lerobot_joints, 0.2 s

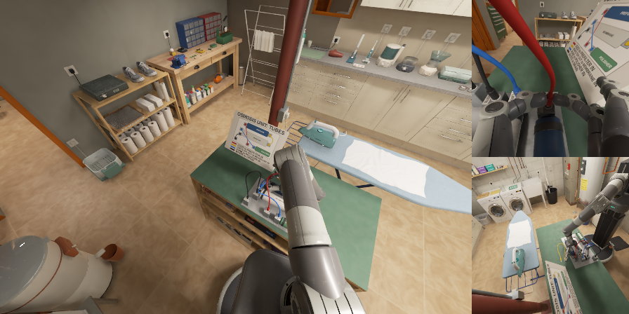R joints -21 83 -33 95 -19 -113 148, 633 180 90, 31 87 -38, 94 -34 0, 6, tips 0 -17 157, 30 94 176, 0 12 159, -30 95 176. Torso joints 927. Base. Camera 12 182 992, 61 21 -76, 33 -95 0
{"j1.pos": -21.5, "j2.pos": 83.2, "j3.pos": -32.8, "j4.pos": 95.2, "j5.pos": -18.9, "j6.pos": -113.3, "j7.pos": 148.3, "grip.pos": 4, "thumb_x.pos": 0.0, "thumb_y.pos": -17.2, "thumb_z.pos": 156.8, "index_x.pos": 30.3, "index_y.pos": 94.5, "index_z.pos": 176.3, "middle_x.pos": 0.0, "middle_y.pos": 12.4, "middle_z.pos": 159.0, "ring_x.pos": -30.3, "ring_y.pos": 95.0, "ring_z.pos": 176.4, "t1.pos": 927.2, "forward.pos": 0.0, "left.pos": 0.0, "turn_left.pos": 0.0}

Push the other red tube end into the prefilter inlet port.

{"j1.pos": -21.2, "j2.pos": 84.2, "j3.pos": -32.5, "j4.pos": 94.1, "j5.pos": -19.0, "j6.pos": -112.8, "j7.pos": 148.2, "grip.pos": 0, "thumb_x.pos": 0.0, "thumb_y.pos": -1.6, "thumb_z.pos": 146.3, "index_x.pos": 30.3, "index_y.pos": 94.5, "index_z.pos": 176.2, "middle_x.pos": 0.0, "middle_y.pos": -9.9, "middle_z.pos": 146.8, "ring_x.pos": -30.3, "ring_y.pos": 94.7, "ring_z.pos": 176.5, "t1.pos": 926.9, "forward.pos": 0.0, "left.pos": 0.0, "turn_left.pos": 0.0}
